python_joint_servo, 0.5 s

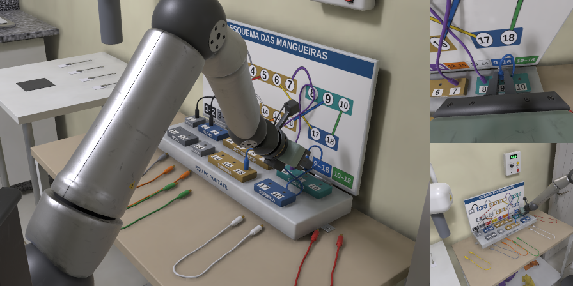R joints 42 36 16 106 -124 27 -48, 596 -385 105, 52 -61 -59, -76 -65 0, 10. Torso joints 457. Base. Camera -427 -232 639, 90 5 -43, 6 -100 1
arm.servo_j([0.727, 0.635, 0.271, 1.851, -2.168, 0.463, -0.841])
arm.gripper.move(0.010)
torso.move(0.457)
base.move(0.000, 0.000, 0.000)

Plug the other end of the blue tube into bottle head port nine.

arm.servo_j([0.743, 0.675, 0.294, 1.850, -2.226, 0.496, -0.797])
arm.gripper.move(0.000)
